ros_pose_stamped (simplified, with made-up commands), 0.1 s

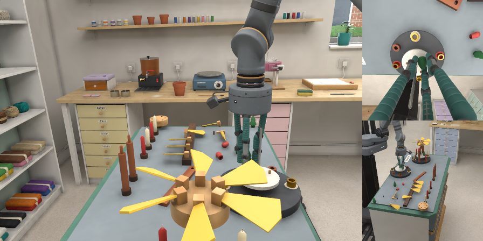R 434 112 919, -1 0 -100, 96 -29 -1, 27. Base. Camera 196 715 1256, 56 -76 -33, -81 -58 -4
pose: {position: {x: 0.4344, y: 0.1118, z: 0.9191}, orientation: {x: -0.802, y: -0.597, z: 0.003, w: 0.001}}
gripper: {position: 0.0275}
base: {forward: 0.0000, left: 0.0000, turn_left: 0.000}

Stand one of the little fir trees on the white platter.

pose: {position: {x: 0.4343, y: 0.1118, z: 0.9171}, orientation: {x: -0.802, y: -0.597, z: 0.003, w: 0.001}}
gripper: {position: 0.0228}
